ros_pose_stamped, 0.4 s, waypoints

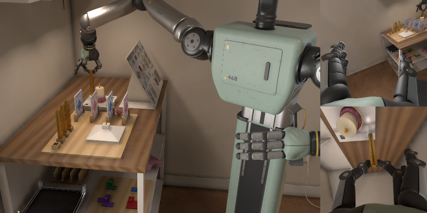R 46 -896 988, -25 -27 -93, 58 -81 8, 9, tips 0 -14 144, 23 78 145, 0 13 145, -23 78 145. L 442 142 1118, 34 -92 -17, -90 -27 -35, 126, tips 0 76 145, 23 -74 147, 0 -74 147, -23 -74 147. Base. Camera 1161 422 1536, -73 -56 -40, -62 79 2
right_pose: {position: {x: 0.0460, y: -0.8955, z: 0.9882}, orientation: {x: 0.938, y: 0.293, z: -0.161, w: 0.092}}
right_gripper: {position: 0.0089}
right_thumb: {thumb_x: 0.0000, thumb_y: -0.0140, thumb_z: 0.1436}
right_index: {index_x: 0.0230, index_y: 0.0777, index_z: 0.1455}
right_middle: {middle_x: 0.0000, middle_y: 0.0126, middle_z: 0.1452}
right_ring: {ring_x: -0.0230, ring_y: 0.0782, ring_z: 0.1451}
left_pose: {position: {x: 0.4420, y: 0.1420, z: 1.1182}, orientation: {x: 0.539, y: -0.544, z: 0.585, w: 0.267}}
left_gripper: {position: 0.1261}
left_thumb: {thumb_x: 0.0000, thumb_y: 0.0758, thumb_z: 0.1449}
left_index: {index_x: 0.0230, index_y: -0.0741, index_z: 0.1465}
left_middle: {middle_x: 0.0000, middle_y: -0.0741, middle_z: 0.1465}
left_ring: {ring_x: -0.0230, ring_y: -0.0741, ring_z: 0.1465}
base: {forward: 0.0000, left: 0.0000, turn_left: 0.000}

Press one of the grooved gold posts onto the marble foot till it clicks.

right_pose: {position: {x: 0.0451, y: -0.8942, z: 0.9896}, orientation: {x: 0.938, y: 0.292, z: -0.161, w: 0.092}}
right_gripper: {position: 0.0000}
right_thumb: {thumb_x: 0.0000, thumb_y: 0.0119, thumb_z: 0.1292}
right_index: {index_x: 0.0230, index_y: 0.0776, index_z: 0.1455}
right_middle: {middle_x: 0.0000, middle_y: -0.0263, middle_z: 0.1195}
right_ring: {ring_x: -0.0230, ring_y: 0.0784, ring_z: 0.1448}
left_pose: {position: {x: 0.4416, y: 0.1423, z: 1.1182}, orientation: {x: 0.538, y: -0.544, z: 0.586, w: 0.267}}
base: {forward: 0.0001, left: 0.0000, turn_left: 0.000}
